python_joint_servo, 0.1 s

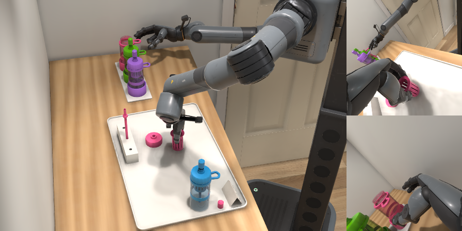R joints 8 7 -16 84 25 -12 65, 676 -99 99, 51 82 -25, 85 -52 0, 76, tips 17 1 124, 28 93 125, 6 93 125, -13 40 67. L joints 28 103 -65 121 131 -32 -82, 361 342 63, 1 1 -100, -27 96 1, 32, tips 17 -21 123, 26 -70 124, 6 -69 124, -13 -41 62. Torso joints 770. Camera -85 1511 1183, 28 -72 -64, -93 -37 0
right.servo_j([0.147, 0.117, -0.273, 1.459, 0.435, -0.204, 1.127])
right.gripper.move(0.076)
right.move_thumb(0.017, 0.001, 0.124)
right.move_index(0.028, 0.093, 0.125)
right.move_middle(0.006, 0.093, 0.125)
right.move_ring(-0.013, 0.040, 0.067)
left.servo_j([0.484, 1.790, -1.138, 2.108, 2.288, -0.556, -1.426])
left.gripper.move(0.032)
left.move_thumb(0.017, -0.021, 0.123)
left.move_index(0.026, -0.070, 0.124)
left.move_middle(0.006, -0.069, 0.124)
left.move_ring(-0.013, -0.041, 0.062)
torso.move(0.770)

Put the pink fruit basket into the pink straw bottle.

left.servo_j([0.491, 1.813, -1.126, 2.126, 2.298, -0.566, -1.416])
left.gripper.move(0.017)
left.move_thumb(0.017, -0.026, 0.123)
left.move_index(0.026, -0.067, 0.124)
left.move_middle(0.006, -0.067, 0.124)
